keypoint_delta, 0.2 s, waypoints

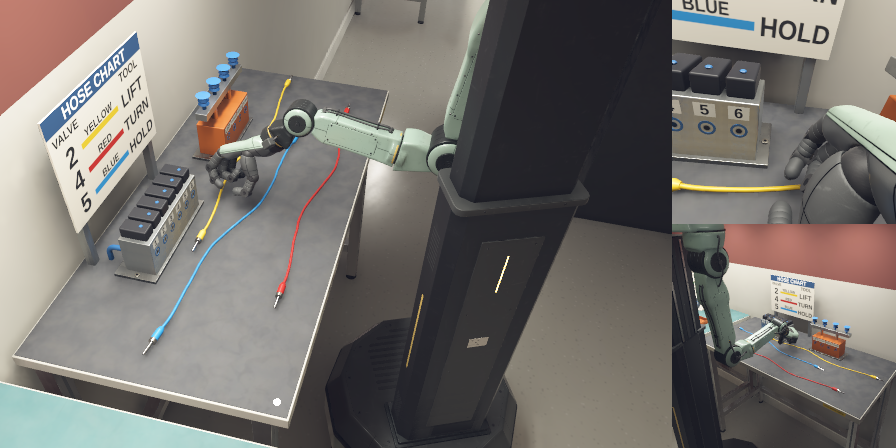R -218 944 1090, -25 89 -38, -87 -4 49, 14, tips 22 33 128, 23 80 130, 8 52 89, -13 49 80. Base. Camera 976, 3 69 72, 100 -5 0

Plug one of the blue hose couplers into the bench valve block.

R496503500497500502505500497t500500500i500500500m500500500r500500500 B500500500
